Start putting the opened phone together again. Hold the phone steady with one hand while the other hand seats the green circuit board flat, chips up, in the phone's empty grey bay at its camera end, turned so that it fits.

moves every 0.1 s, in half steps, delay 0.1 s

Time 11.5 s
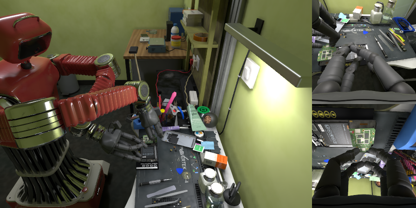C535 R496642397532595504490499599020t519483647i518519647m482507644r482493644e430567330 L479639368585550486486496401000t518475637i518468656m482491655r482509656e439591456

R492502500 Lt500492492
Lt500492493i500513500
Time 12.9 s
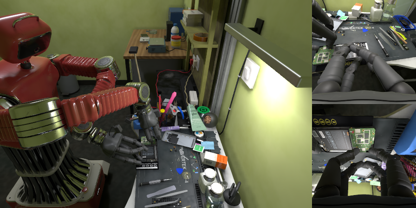C535 R495645397528596501492501600020t519483647i518519647m482508644r482492644e432568332 L480643368586549486486496401000t518474637i518467656m482491655r482509656e439593455

R498508499 Li500513499
Lt500492493i500512499
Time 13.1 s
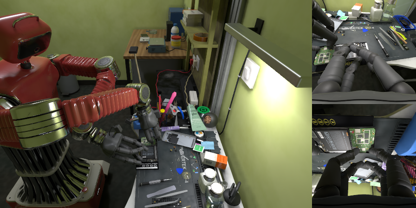C535 R495646397528596501492501600020t519483647i518519647m482508644r482492644e432568332 L480643368586549486486496401000t518474637i518466657m482491655r482509656e439593455

R498500499t500508497i500490496m500499499r500501499 Lt500490491i500511499
Rt500509496i500488495m500497498r500503498 Lt500493494i500512499
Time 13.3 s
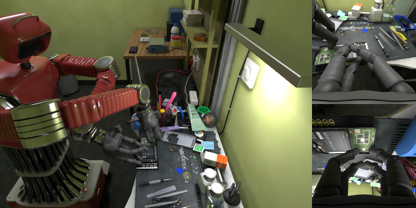C535 R495646397528596502492501600020t519483647i518519647m482508644r482492644e432568332 L480643368586549486486496401000t518474637i518467657m482491655r482509656e439593455

Rt500511496i500486495m500495498r500505498 Lt500493494i500511499
Rt500513495i500483494m500492497r500508497 Lt500492493i500513499
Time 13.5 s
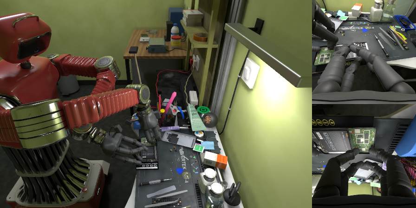C535 R495647397528596502492501600020t519483647i518519646m482507643r482494643e432568332 L480643368586549486486496401000t518474637i518467656m482491655r482509656e439593455

R498496501499500496500t500514495i500481493m500491496r500509496e497490503 Lt500494495i500511499
R498492501498500491500t500515494i500480492m500491495r500509495 Lt500494494
R497492503500498492500t500513495i500483493m500494497r500506497 Lt500493493i500513499
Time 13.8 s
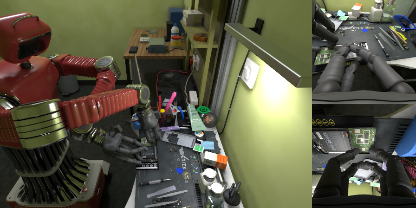C535 R495646397530596501492501600020t519483647i518519646m482506643r482494643e432567332 L480643368586549486486496401000t518474637i518467656m482491655r482509656e439593455

Rt500508497i500489496m500499500r500501500 Lt500494494i500511500
R500496500501500498500t500510496i500487495m500498499r500502499 Lt500494494i500513499m500500501
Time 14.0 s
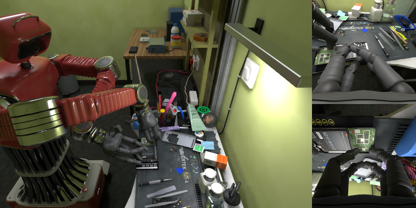C535 R495646397532595502491501600020t519483647i518519646m482506643r482494643e431567332 L480643368586549486486496401000t518474637i518467656m482491655r482509656e439593455

Rt500511496i500485494m500495498r500505498 Lt500493494i500511500
R500498500t500512495i500483493m500493496r500507496 Lt500494494i500512499
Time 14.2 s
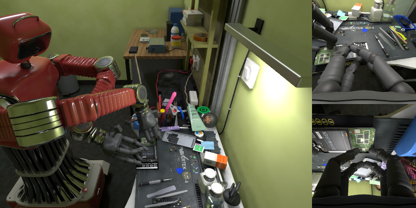C535 R495646397532595502491501600020t519483647i518519646m482507643r482493643e431567332 L480643368586549486486496401000t518474637i518467657m482491656r482509656e439593455

Rt500508497i500489496m500499499r500501499 Li500510499
R498498501t500507498i500491497m500501501r500499501 Lt500492493i500511499m500502500
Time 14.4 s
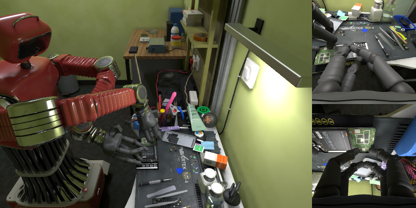C535 R495646397532595502491501600020t519483647i518519646m482506643r482494643e431567332 L480643368586549486486496401000t518475637i518467657m482491656r482509656e439593455

Rm500501501r500499501 Lt500492494
Lt500493495i500511499m500503499
